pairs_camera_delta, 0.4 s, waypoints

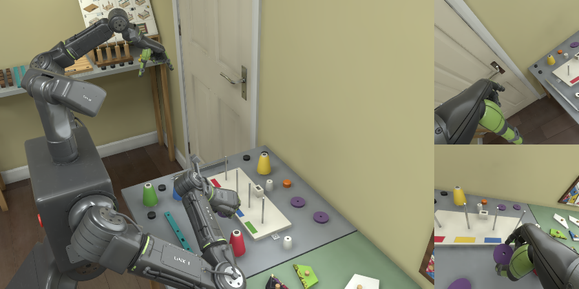R 27 206 1337, 2 58 82, 100 -5 2, 30, tips 15 14 124, 15 74 125, 6 44 66, -9 40 59, -21 40 53. L -220 -268 1527, 3 84 55, -90 26 -36, 72, tips 15 12 123, 15 -106 124, 6 -44 74, -10 -40 66, -21 -39 60. Base. Camera 978, -3 -84 -55

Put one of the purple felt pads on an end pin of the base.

R: position x=+73 y=-61 z=-24 rotation rx=+0.0 ry=-8.9 rz=-5.8 grip=-15 thumb thumb_x=+1 thumb_y=+12 thumb_z=-2 index index_x=+1 index_y=-12 index_z=-2 middle middle_x=+0 middle_y=+1 middle_z=-4 ring ring_x=-1 ring_y=+2 ring_z=-2 little little_x=+0 little_y=+1 little_z=-1 | L: position x=+1 y=+0 z=+1 rotation rx=-0.1 ry=+0.0 rz=+0.0 grip=-1 thumb thumb_x=+0 thumb_y=+0 thumb_z=+0 index index_x=+0 index_y=+0 index_z=+0 middle middle_x=+0 middle_y=+0 middle_z=+1 ring ring_x=+0 ring_y=+0 ring_z=+0 little little_x=+1 little_y=+1 little_z=+0 | base forward=+0 left=+0 turn_left=+0.0
